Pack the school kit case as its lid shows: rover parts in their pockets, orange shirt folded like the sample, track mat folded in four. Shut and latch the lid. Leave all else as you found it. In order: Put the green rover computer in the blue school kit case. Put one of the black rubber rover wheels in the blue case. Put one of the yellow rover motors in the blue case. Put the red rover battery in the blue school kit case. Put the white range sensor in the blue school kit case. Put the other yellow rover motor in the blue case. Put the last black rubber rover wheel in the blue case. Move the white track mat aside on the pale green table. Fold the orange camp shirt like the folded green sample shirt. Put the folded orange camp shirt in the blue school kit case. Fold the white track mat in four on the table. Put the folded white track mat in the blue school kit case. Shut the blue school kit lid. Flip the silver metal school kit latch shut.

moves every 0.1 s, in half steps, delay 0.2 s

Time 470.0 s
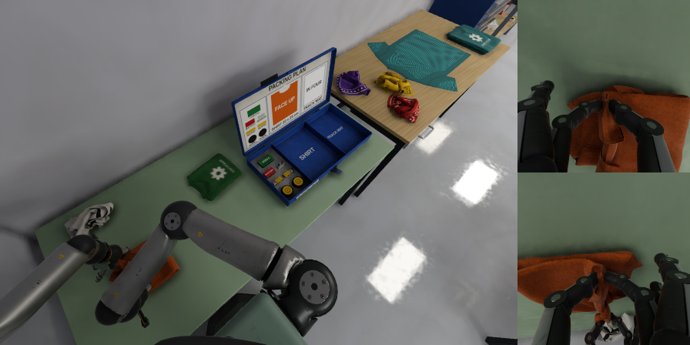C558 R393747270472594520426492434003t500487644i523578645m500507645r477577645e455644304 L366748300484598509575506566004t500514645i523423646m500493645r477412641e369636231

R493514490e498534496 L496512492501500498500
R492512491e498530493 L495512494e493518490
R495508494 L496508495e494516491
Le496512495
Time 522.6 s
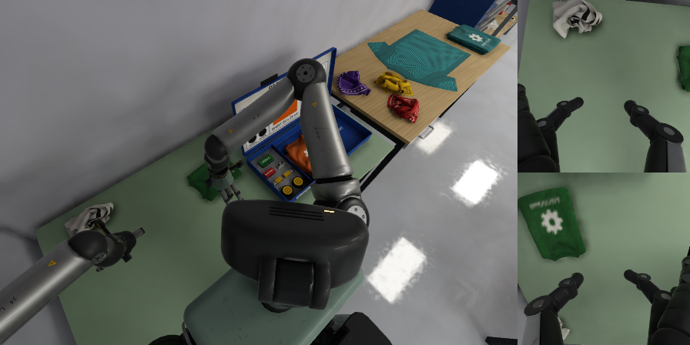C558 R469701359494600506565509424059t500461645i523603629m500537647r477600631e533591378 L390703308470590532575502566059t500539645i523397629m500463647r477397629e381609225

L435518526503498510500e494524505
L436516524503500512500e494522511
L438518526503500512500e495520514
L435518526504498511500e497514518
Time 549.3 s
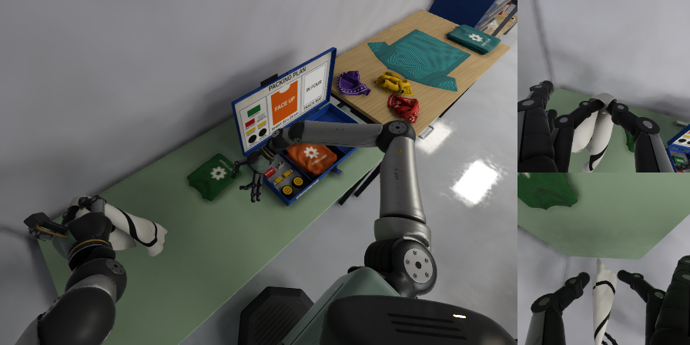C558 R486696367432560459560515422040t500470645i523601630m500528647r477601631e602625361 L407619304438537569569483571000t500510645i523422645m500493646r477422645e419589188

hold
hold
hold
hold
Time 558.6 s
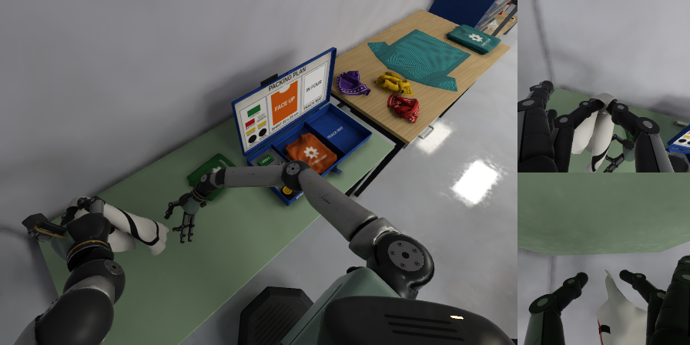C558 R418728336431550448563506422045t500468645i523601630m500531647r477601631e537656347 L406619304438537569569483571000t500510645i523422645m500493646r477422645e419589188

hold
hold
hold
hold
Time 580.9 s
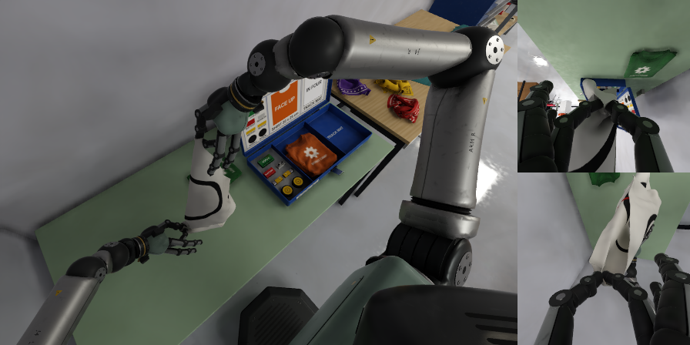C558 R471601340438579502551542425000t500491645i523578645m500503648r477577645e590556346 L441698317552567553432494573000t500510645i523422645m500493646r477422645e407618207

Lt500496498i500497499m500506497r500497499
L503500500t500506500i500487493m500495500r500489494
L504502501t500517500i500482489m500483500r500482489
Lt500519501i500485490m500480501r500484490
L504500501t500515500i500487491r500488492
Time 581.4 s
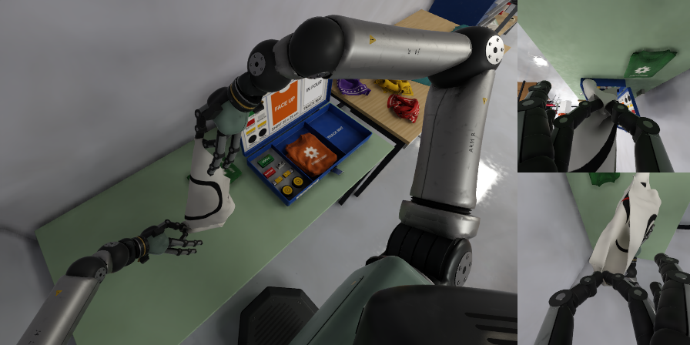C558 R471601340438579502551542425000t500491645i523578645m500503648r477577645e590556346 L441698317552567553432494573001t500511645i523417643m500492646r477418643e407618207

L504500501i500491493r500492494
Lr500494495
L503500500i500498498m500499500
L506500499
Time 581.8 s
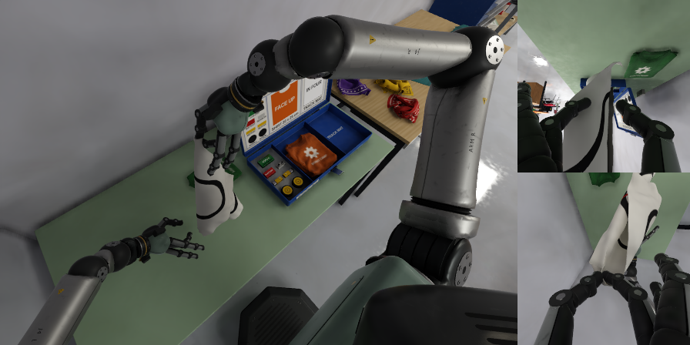C558 R471601340438579502551542425000t500491645i523578645m500503648r477577645e590556346 L441699317552567553432494573038t500529645i523398630m500473647r477400631e407618208

L504500498t500502500m500498500
L491494488501500498500t500503500m500497500
L477490477502500497500m500497500
L471486473504500498500
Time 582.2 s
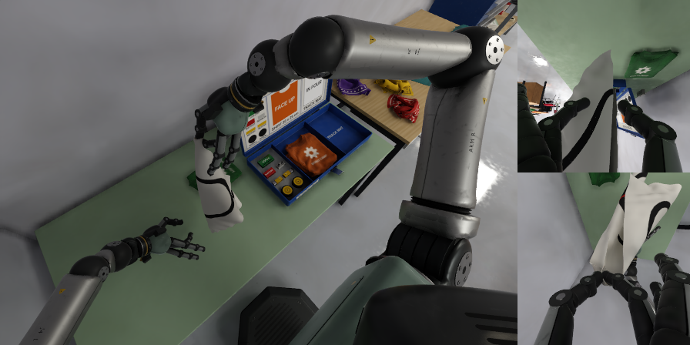C558 R471601340438579502551542425000t500491645i523578645m500503648r477577645e590556346 L441699317552567553433494574041t500530645i523398629m500471647r477397629e407618207

L471486473504500498500
L471486473502500497500
L471486473
L474484475503500500500
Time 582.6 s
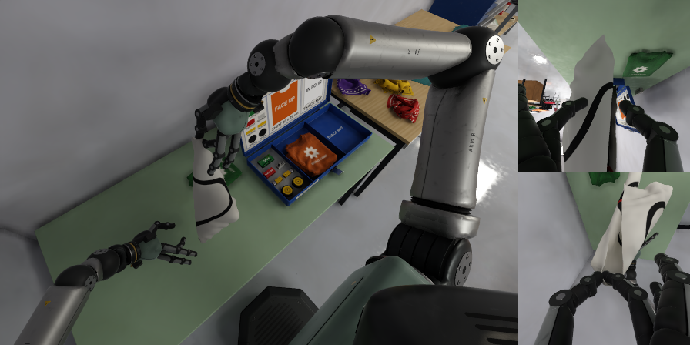C558 R471601340438579502551542425000t500491645i523578645m500503648r477577645e590556346 L435697312553565555432494573045t500532645i523398629m500469647r477397629e407617200

L474484475504500498500
L474482475504500498500
L471480475504500501500
L473480477504500501500
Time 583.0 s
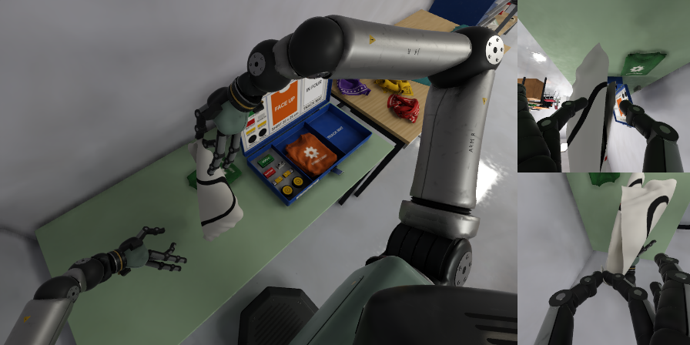C558 R471601340438579502551542425000t500491645i523578645m500503648r477577645e590556346 L429694307554563556432493573045t500532645i523398629m500469647r477397629e407616196

L475482476504498498500
L486490485
hold
L503498500
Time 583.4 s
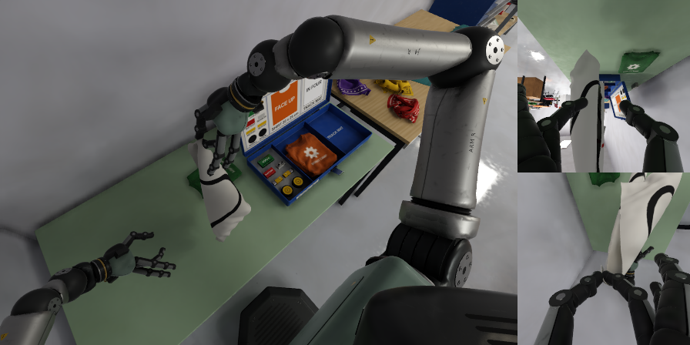C558 R471601340438579502551542425000t500491645i523578645m500503648r477577645e590556346 L421690302553561559431491572045t500532645i523398629m500469647r477397629e407615189

hold
hold
L503498500
hold
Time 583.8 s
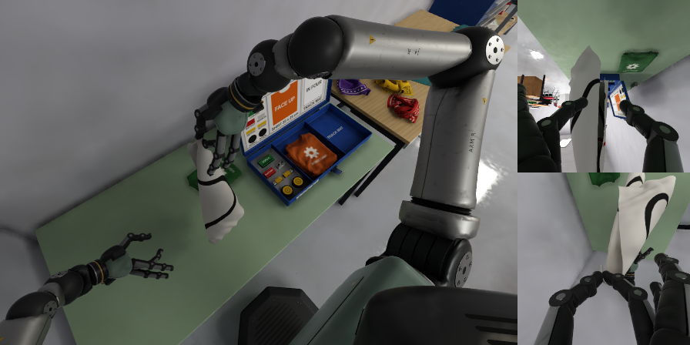C558 R471601340438579502551542425000t500491645i523578645m500503648r477577645e590556346 L421690302554561559431491572045t500532645i523398629m500469647r477397629e407615189

L502498501
hold
hold
hold
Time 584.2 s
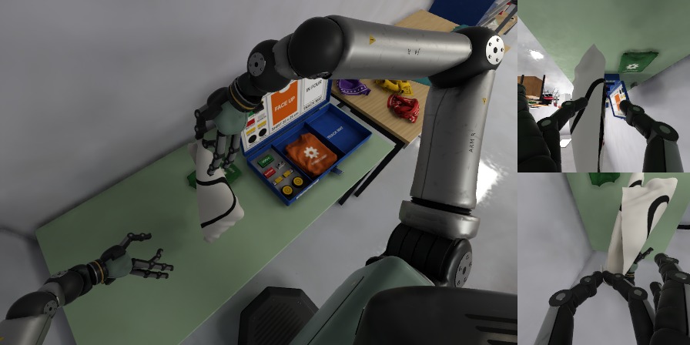C558 R471601340438579502551542425000t500491645i523578645m500503648r477577645e590556346 L421690302554561559431491572045t500532645i523398629m500469647r477397629e407615190

hold
hold
hold
hold
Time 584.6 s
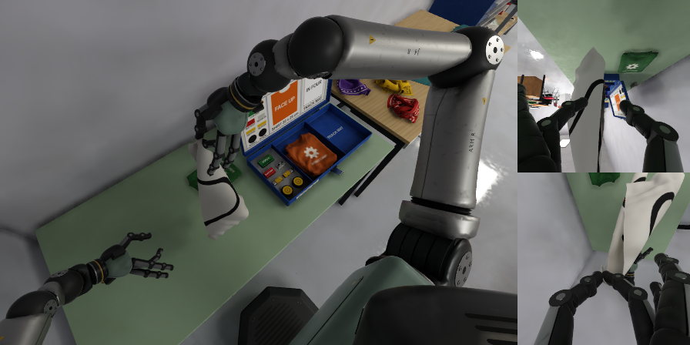C558 R471601340438579502551542425000t500491645i523578645m500503648r477577645e590556346 L421690302554561559431491572045t500532645i523398629m500469647r477397629e407615190

hold
hold
hold
hold
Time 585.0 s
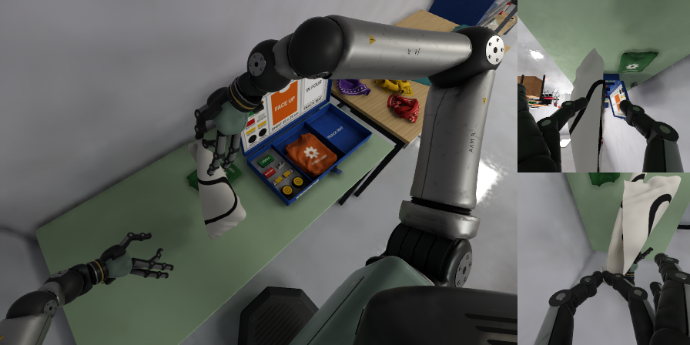C558 R471601340438579502551542425000t500491645i523578645m500503648r477577645e590556346 L421690302554561559431491572045t500532645i523398629m500469647r477397629e407615190

hold
hold
hold
hold
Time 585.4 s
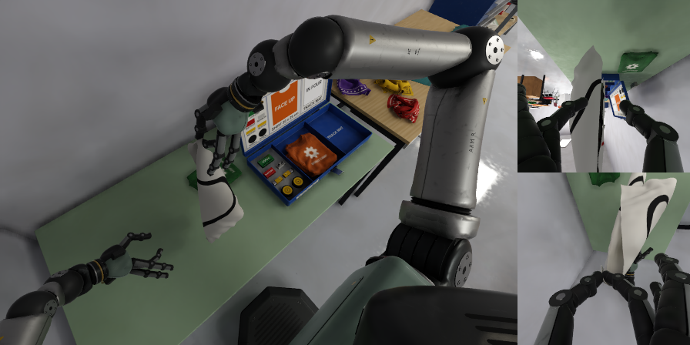C558 R471601340438579502551542425000t500491645i523578645m500503648r477577645e590556346 L421690302554561559431491572045t500532645i523398629m500469647r477397629e407615190

hold
hold
hold
hold
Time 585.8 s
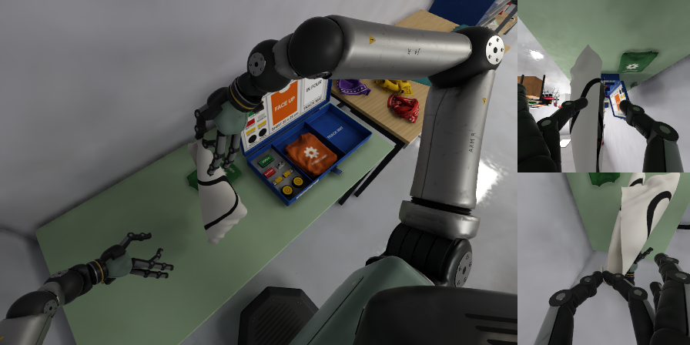C558 R471601340438579502551542425000t500491645i523578645m500503648r477577645e590556346 L421690302554561559431491572045t500532645i523398629m500469647r477397629e407615190

hold
hold
hold
hold
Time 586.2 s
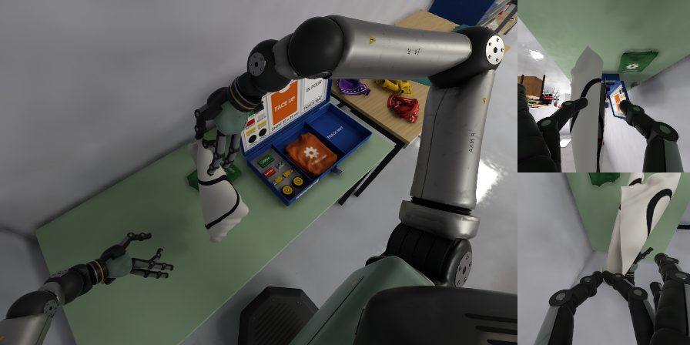C558 R471601340438579502551542425000t500491645i523578645m500503648r477577645e590556346 L421690302554561559431491572045t500532645i523398629m500469647r477397629e407615190

hold
hold
hold
hold
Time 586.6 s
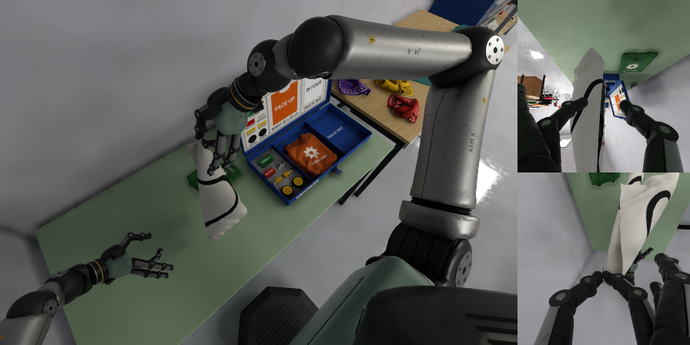C558 R471601340438579502551542425000t500491645i523578645m500503648r477577645e590556346 L421690302554561559431491572045t500532645i523398629m500469647r477397629e407615190

hold
hold
hold
hold
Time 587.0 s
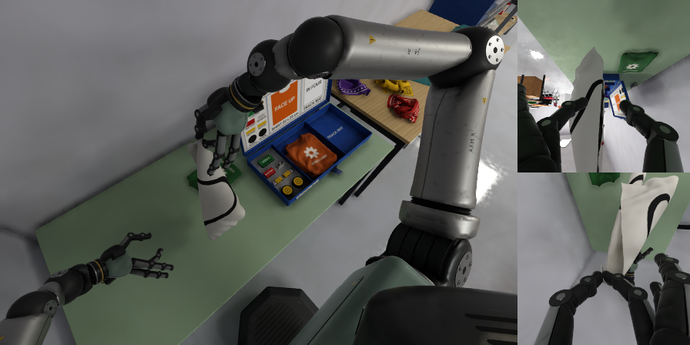C558 R471601340438579502551542425000t500491645i523578645m500503648r477577645e590556346 L421690302554561559431491572045t500532645i523398629m500469647r477397629e407615190

hold
hold
hold
hold
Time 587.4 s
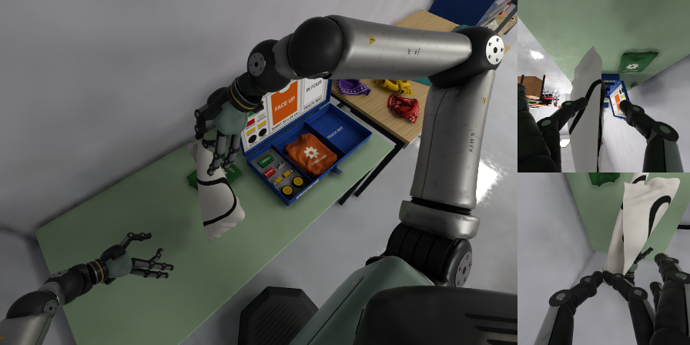C558 R471601340438579502551542425000t500491645i523578645m500503648r477577645e590556346 L421690302554561559431491572045t500532645i523398629m500469647r477397629e407615190

hold
hold
hold
hold
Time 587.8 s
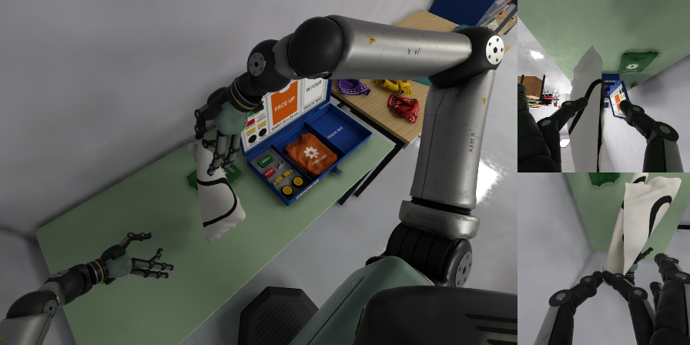C558 R471601340438579502551542425000t500491645i523578645m500503648r477577645e590556346 L421690302554561559431491572045t500532645i523398629m500469647r477397629e407615190

hold
hold
hold
hold
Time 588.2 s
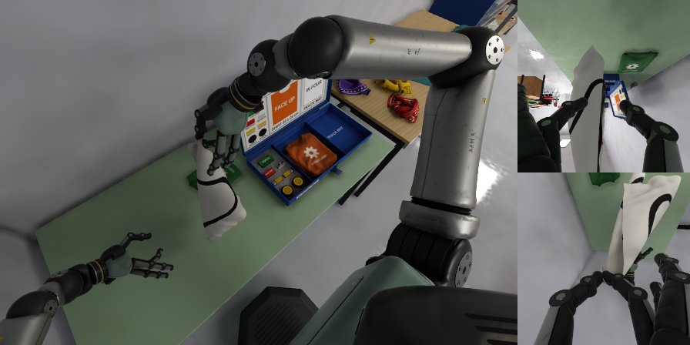C558 R471601340438579502551542425000t500491645i523578645m500503648r477577645e590556346 L421690302554561559431491572045t500532645i523398629m500469647r477397629e407615190

hold
hold
hold
hold
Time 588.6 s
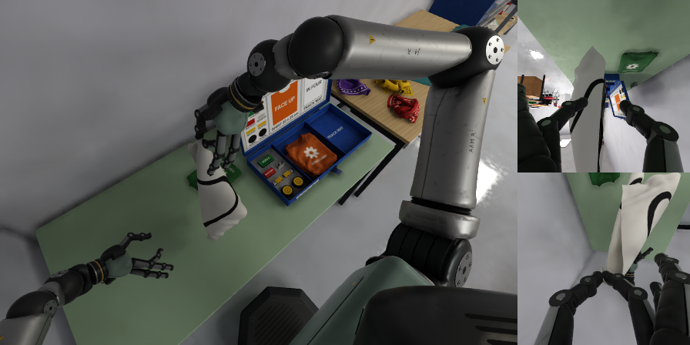C558 R471601340438579502551542425000t500491645i523578645m500503648r477577645e590556346 L421690302554561559431491572045t500532645i523398629m500469647r477397629e407615190

hold
hold
hold
hold
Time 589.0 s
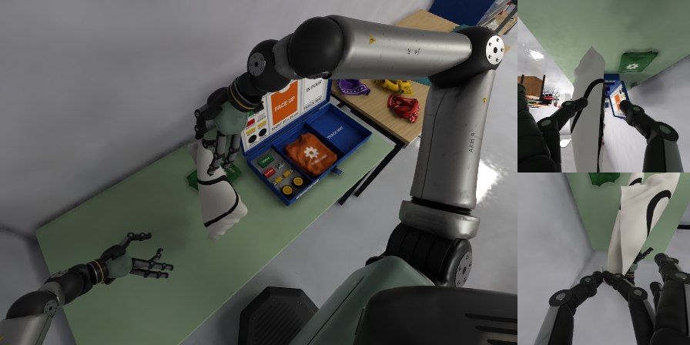C558 R471601340438579502551542425000t500491645i523578645m500503648r477577645e590556346 L421690302554561559431491572045t500532645i523398629m500469647r477397629e407615190

hold
hold
hold
hold
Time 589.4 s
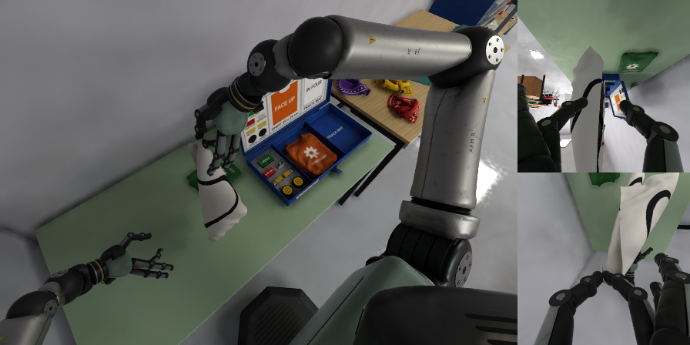C558 R471601340438579502551542425000t500491645i523578645m500503648r477577645e590556346 L421690302554561559431491572045t500532645i523398629m500469647r477397629e407615190

hold
hold
hold
hold
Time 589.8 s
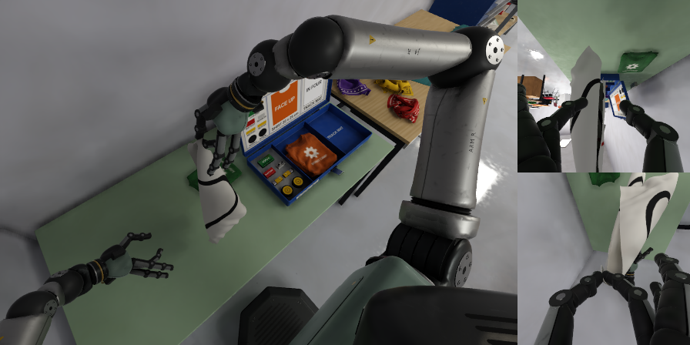C558 R471601340438579502551542425000t500491645i523578645m500503648r477577645e590556346 L421690302554561559431491572045t500532645i523398629m500469647r477397629e407615190

hold
hold
hold
hold
hold
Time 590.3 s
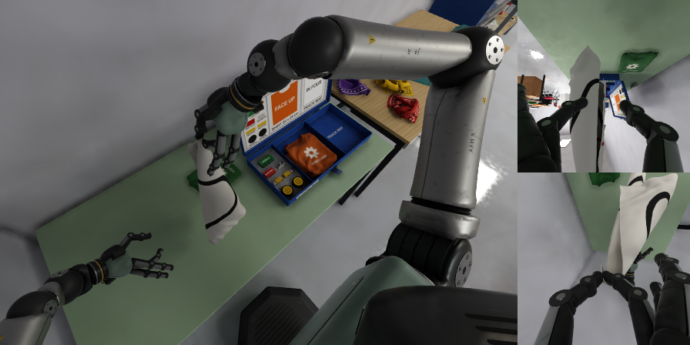C558 R471601340438579502551542425000t500491645i523578645m500503648r477577645e590556346 L421690302554561559431491572045t500532645i523398629m500469647r477397629e407615190

hold
hold
hold
hold
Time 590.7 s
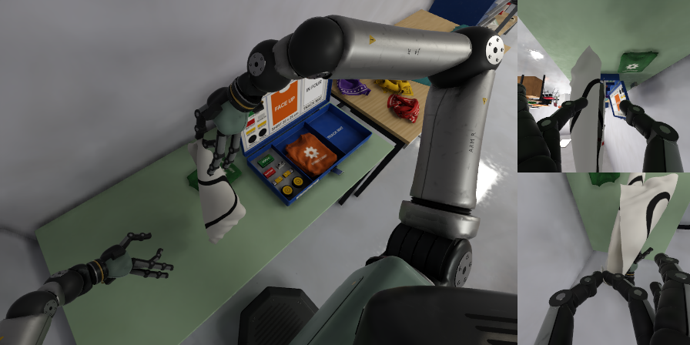C558 R471601340438579502551542425000t500491645i523578645m500503648r477577645e590556346 L421690302554561559431491572045t500532645i523398629m500469647r477397629e407615190

hold
hold
hold
hold
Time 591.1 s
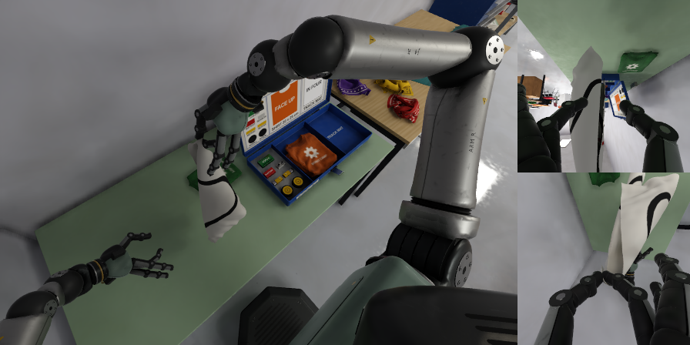C558 R471601340438579502551542425000t500491645i523578645m500503648r477577645e590556346 L421690302554561559431491572045t500532645i523398629m500469647r477397629e407615190

hold
hold
hold
hold
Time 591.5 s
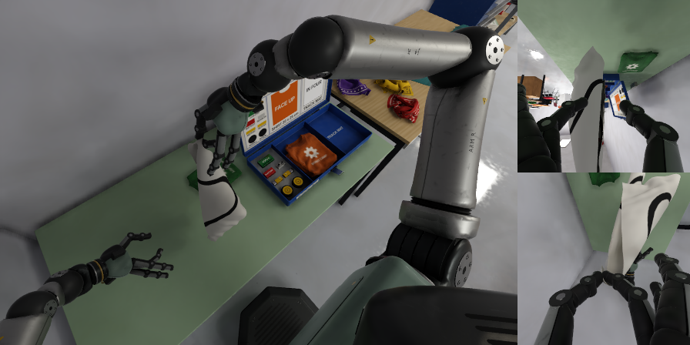C558 R471601340438579502551542425000t500491645i523578645m500503648r477577645e590556346 L421690302554561559431491572045t500532645i523398629m500469647r477397629e407615190

hold
hold
hold
hold
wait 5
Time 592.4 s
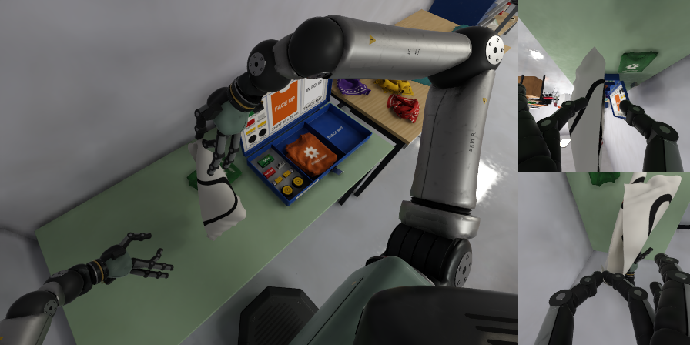C558 R471601340438579502551542425000t500491645i523578645m500503648r477577645e590556346 L421690302554561559431491572045t500532645i523398629m500469647r477397629e407615190

hold
hold
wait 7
R503498500506490499500
R503498500508480499500
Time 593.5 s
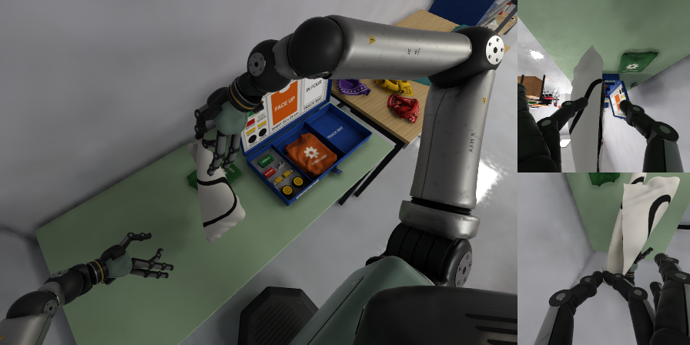C558 R471601340438579502551542425000t500491645i523578645m500503648r477577645e590556346 L421690302554561559431491572045t500532645i523398629m500469647r477397629e407615190

R503498500510478497500
R503500500511478498500
R504498498511478498500
R504498498510478497500
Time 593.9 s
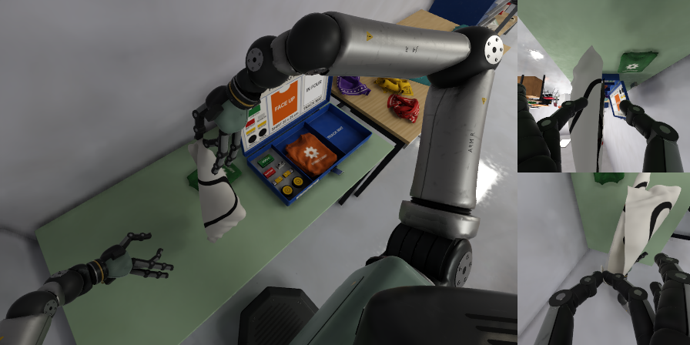C558 R471601340440580498563546437000t500491645i523578645m500503648r477577645e590556346 L421690302554561559431491572045t500532645i523398629m500469647r477397629e407615190

R504498498510478497500
R503498500508478499500
R503498500508478499500
R503500500511478498500
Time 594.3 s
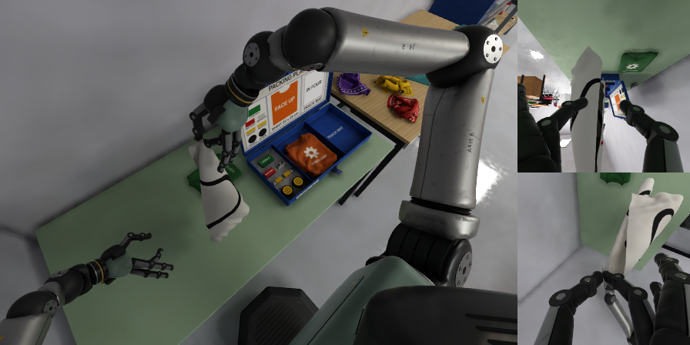C558 R471601340442581494573549452000t500491645i523578645m500503648r477577645e589555346 L421690302554561559431491572045t500532645i523398629m500469647r477397629e407615190

R503500500511478498500e490490493
R503498500510478497500
R504498498510478497500
R501498498508478499500
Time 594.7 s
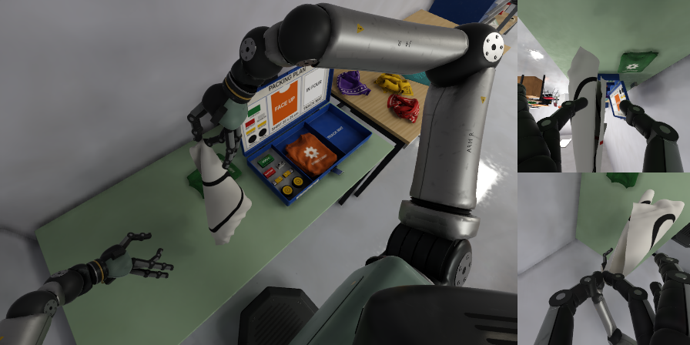C558 R471601340444583491581551470000t500491645i523578645m500503648r477577645e587553345 L421690302554561559431491572045t500532645i523398629m500469647r477397629e407615190

R503498500510478500500
R503500500511478498500
R503498500510478497500
R503498500510478497500
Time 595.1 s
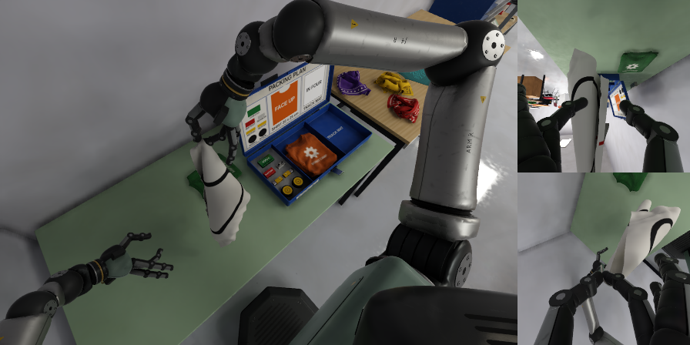C558 R471601340447584488585551488000t500491645i523578645m500503648r477577645e586552344 L421690302554561559431491572045t500532645i523398629m500469647r477397629e407615190

R504498498508478499500
R504498498507480500500
R503498500508480503500
R503498500508480503500
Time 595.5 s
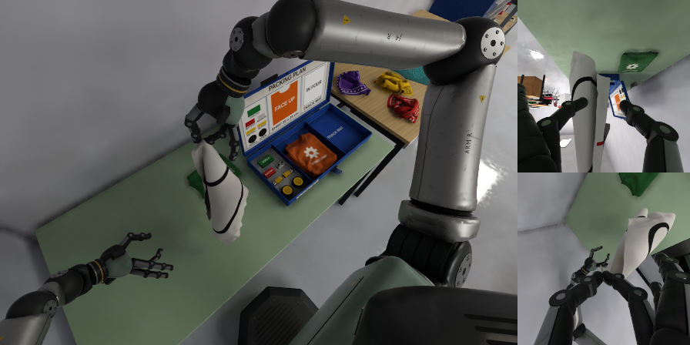C558 R471601340451586485586551506000t500491645i523578645m500503648r477577645e584551343 L421690302554561559431491572045t500532645i523398629m500469647r477397629e407615190

R503498500506480502500
R503498500506478502500
R503500500507478500500
R504498498507480500500
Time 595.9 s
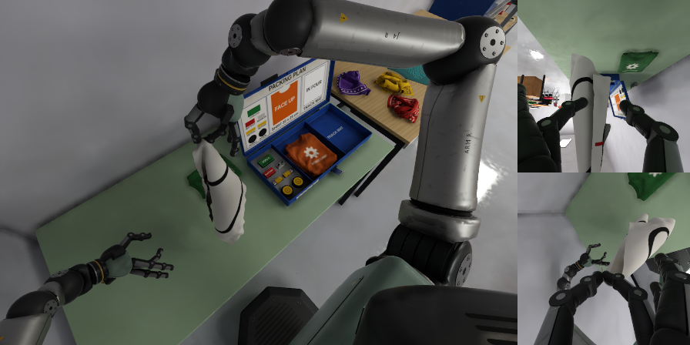C558 R471601340452586482583551522000t500491645i523578645m500503648r477577645e583550342 L421690302554561559431491572045t500532645i523398629m500469647r477397629e407615190

R504498498508480503500
R504498498508480503500
R504498501506480502500e489490492
R503498500507478500500
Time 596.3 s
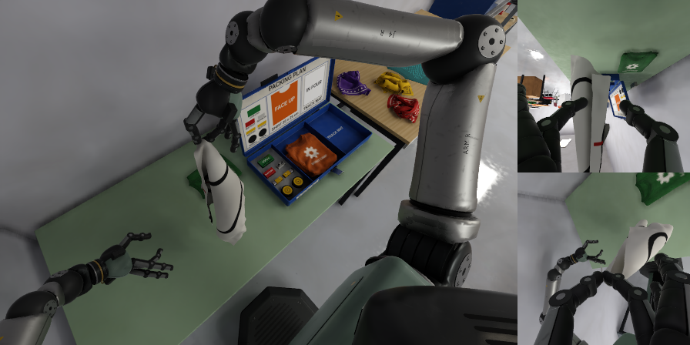C558 R471601340454586480578551537000t500491645i523578645m500503648r477577645e582549341 L421690302554561559431491572045t500532645i523398629m500469647r477397629e407615190

R503498500507478500500
R501500498506480502500
R503500500508480503500
R506498499508480503500
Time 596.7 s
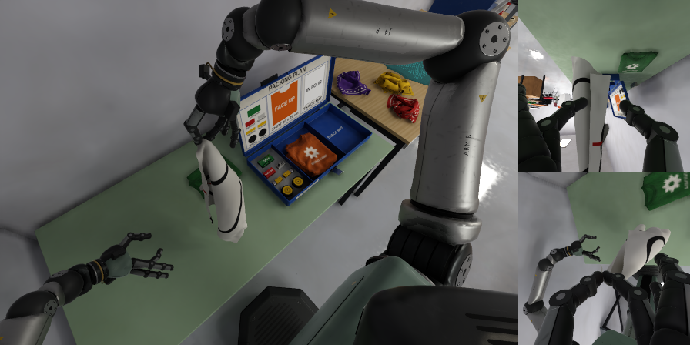C558 R471601340456587477570549552000t500491645i523578645m500503648r477577645e580547340 L421690302554561559431491572045t500532645i523398629m500469647r477397629e407615190

R506496499506480502500
R503498500507478500500
R501498498507478500500
R501498498506480502500
